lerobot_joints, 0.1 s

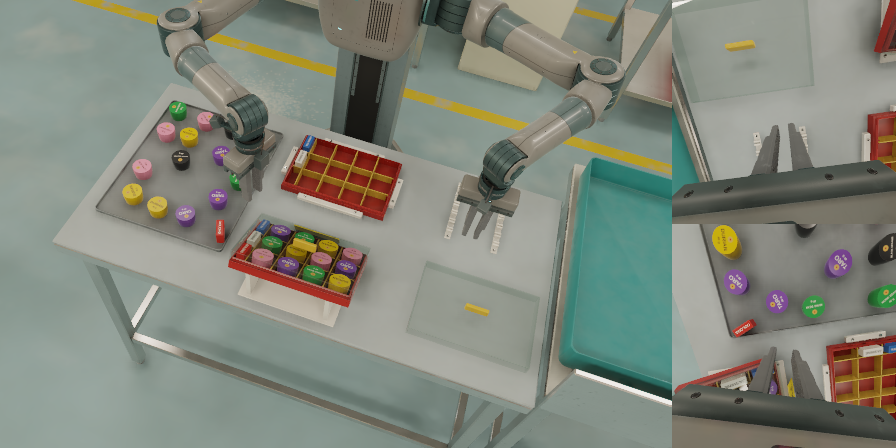R joints 91 20 -85 78 -90 95 -16, 694 -88 108, -1 1 -100, -96 28 1, 28. L joints 107 62 -109 97 -83 85 35, 596 447 102, 0 0 -100, 2 -100 0, 17. Torso joints 637. Base. Camera 1521 318 1277, -57 -13 -81, -33 94 8
{"right_j1.pos": 90.9, "right_j2.pos": 20.1, "right_j3.pos": -85.4, "right_j4.pos": 77.6, "right_j5.pos": -89.9, "right_j6.pos": 94.7, "right_j7.pos": -15.9, "right_grip.pos": 22, "left_j1.pos": 107.1, "left_j2.pos": 62.0, "left_j3.pos": -109.3, "left_j4.pos": 97.0, "left_j5.pos": -82.8, "left_j6.pos": 84.7, "left_j7.pos": 34.6, "left_grip.pos": 13, "t1.pos": 636.7, "forward.pos": 0.0, "left.pos": 0.0, "turn_left.pos": 0.0}

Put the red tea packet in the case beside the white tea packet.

{"right_j1.pos": 89.8, "right_j2.pos": 18.4, "right_j3.pos": -86.2, "right_j4.pos": 66.9, "right_j5.pos": -91.8, "right_j6.pos": 93.1, "right_j7.pos": -0.1, "right_grip.pos": 22, "left_j1.pos": 107.1, "left_j2.pos": 62.0, "left_j3.pos": -109.3, "left_j4.pos": 96.9, "left_j5.pos": -82.7, "left_j6.pos": 84.7, "left_j7.pos": 34.6, "left_grip.pos": 13, "t1.pos": 636.7, "forward.pos": 0.0, "left.pos": 0.0, "turn_left.pos": 0.0}
